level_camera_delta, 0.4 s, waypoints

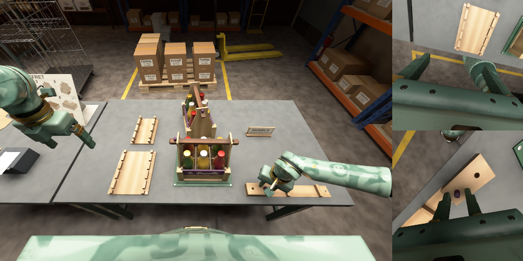R 298 648 207, -1 100 0, -86 -1 51, 30. L -381 384 251, 0 100 0, 100 0 0, 110. Base. Head 0 52. Camera 694, 0 78 62, 100 0 0

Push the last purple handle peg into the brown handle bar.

R500500500500500500473 L500500500 B500500500
